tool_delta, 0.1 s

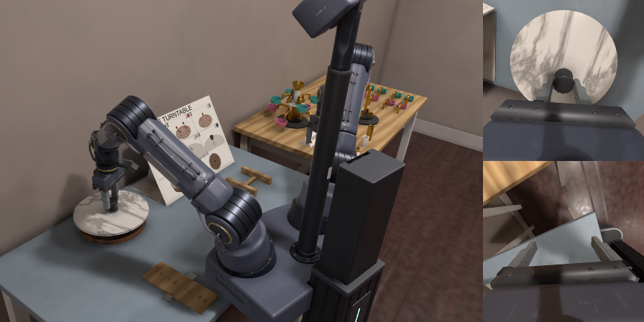R 368 820 1561, 0 100 0, 59 0 -81, 110. L -366 867 1182, 0 100 0, -30 0 -95, 39. Base. Camera 963, 4 50 86, 100 -7 0

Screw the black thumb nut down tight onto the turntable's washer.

R500500500 L500500501500500499511 B500500500
